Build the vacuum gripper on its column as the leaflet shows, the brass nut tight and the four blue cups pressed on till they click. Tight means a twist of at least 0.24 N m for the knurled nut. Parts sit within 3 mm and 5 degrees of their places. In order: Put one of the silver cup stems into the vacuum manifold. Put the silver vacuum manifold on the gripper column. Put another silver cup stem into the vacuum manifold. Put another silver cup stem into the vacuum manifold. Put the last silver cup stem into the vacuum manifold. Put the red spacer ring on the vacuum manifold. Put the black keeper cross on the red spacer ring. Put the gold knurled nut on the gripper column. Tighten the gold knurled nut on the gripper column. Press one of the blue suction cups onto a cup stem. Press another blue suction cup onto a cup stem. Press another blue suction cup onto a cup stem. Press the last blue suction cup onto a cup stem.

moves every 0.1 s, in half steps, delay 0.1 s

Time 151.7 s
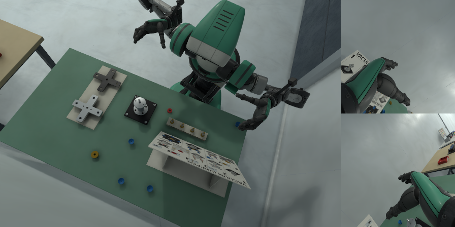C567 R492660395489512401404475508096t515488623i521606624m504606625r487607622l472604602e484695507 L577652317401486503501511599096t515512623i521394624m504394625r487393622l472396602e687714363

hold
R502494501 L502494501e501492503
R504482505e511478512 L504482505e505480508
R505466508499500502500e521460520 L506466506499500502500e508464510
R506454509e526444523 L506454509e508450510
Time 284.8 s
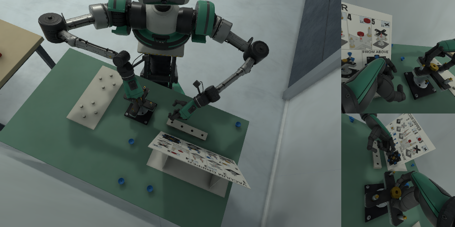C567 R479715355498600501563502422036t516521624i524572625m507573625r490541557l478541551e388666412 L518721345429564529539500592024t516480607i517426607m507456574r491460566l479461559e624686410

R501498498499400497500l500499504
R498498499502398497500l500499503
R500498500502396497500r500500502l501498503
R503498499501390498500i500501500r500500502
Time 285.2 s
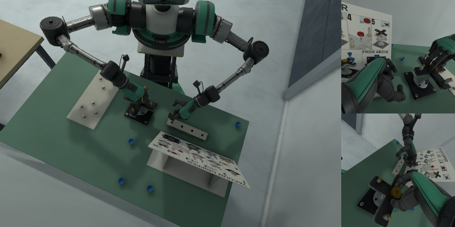C567 R479715355499600500598501483038t515520625i524573625m507573625r490541562l478539556e390671409 L518720345429564529539500592024t516480607i517426607m507456574r491460566l479461559e624686410

R503498499501384498500t500504500i500497500m500496500r500500504l500500504
R502498501503382499500t500505500i500496500m500495500e569510423
R502498501503396499500t499505500m500495500l500501502
R502498501503438499500t499505500i500496501m500501500
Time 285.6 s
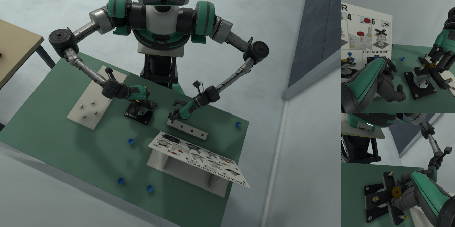C567 R479715355500600499581501558032t516524625i524570625m507570626r490541566l478539560e402674395 L518721344429564530539500592024t516480607i517426607m507456574r491460566l479461559e624687410

Rt500502499i500501500m500499499
Rt500507498i500498499m500497499r500500499l500500499
Rt501512497i499495498m499494498r500500497l500500497
Ri499494499m500494498l501500497
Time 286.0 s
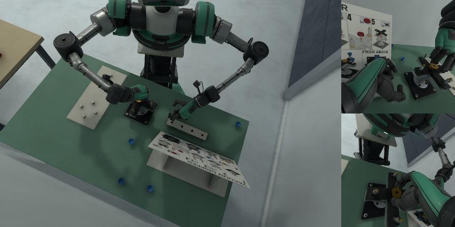C567 R479715355500600500575500566030t515525624i524570625m506569625r490541565l479539559e404674393 L518720344429564529539500592024t516480607i517426607m507456574r491460566l479461559e624687410

Rt502510498i499496500m500495499r500500497
R499500502500532500500t502508498m500496499r500500497l501501497
R499500502499578502500t502509498e446492549
R499500502499608502500t501510498i500496499r499500497l500500498
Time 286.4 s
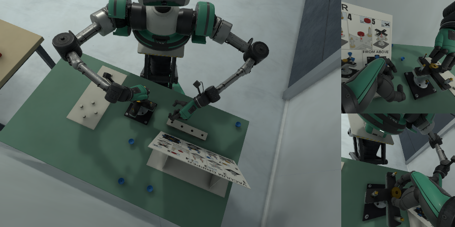C567 R479715355499600500589501545030t515525624i523570626m506569625r491541561l479540555e399674398 L518721344429564530539500592024t516480607i517426607m507456574r491460566l479461559e624687410

R497500501498616499500t502511498m500495499r499500497l500500498
R500500500498612499500t502512497i499495498l500500498e449480567
R500500500498606499500m500494498r500501497l500501498
R500500500498602499500i499494499l500501498
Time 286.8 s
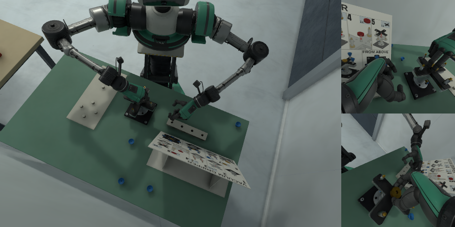C567 R479715355499600501595501468029t515526624i523570625m506569625r490541558l479540553e389670410 L518720345429564529539500592024t516480607i517426607m507456574r491460566l479461559e624687410

R500500500498600499500
R500500500498598499500e502472504
R501500498498600499500r500502499l500501499e516482482
R501500498500604500500
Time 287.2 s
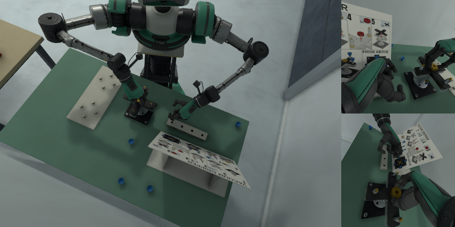C567 R479715355500600500552500414029t516525624i524570625m507569625r490542556l478541551e389666412 L518721345429564530539500592024t516480607i517426607m507456574r491460566l479461559e625687410

R501500498500610500500
R501498498500614500500e570464426
R501498498499616502500
R501498498499614502500t501511498i499496499m500496499
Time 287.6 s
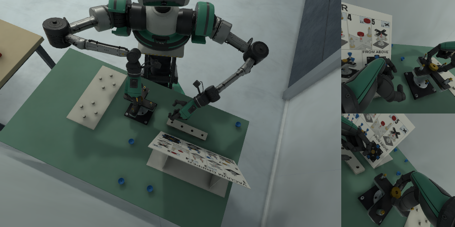C567 R479715355501600500475501403029t515525624i524569625m507568625r490543556l478542550e401660398 L518720345429564529539501592024t516480607i517426607m507456574r491460566l479461559e624687410

R501498498499582502500t501505500i500498500m500499500e571482447
Rt501500500i500501500m500501500e535478482
R498500499502474501500t501500500i500502500m500501500
R498500499502422501500t501499500i500503500m500502500e438508546
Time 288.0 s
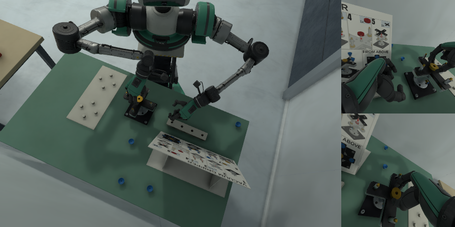C567 R479715355500600499449500414032t515522625i524570625m507569625r490543556l478542550e408658393 L518721344429564530539500592024t516480607i517426607m507456574r491460566l479461559e624687410

R497500501502392501500t501499500i500503500m500503500
R497500501502384501500t500499499e415530576
R497502501502384501500
R500500500501388498500m500501500r500499502l500499501
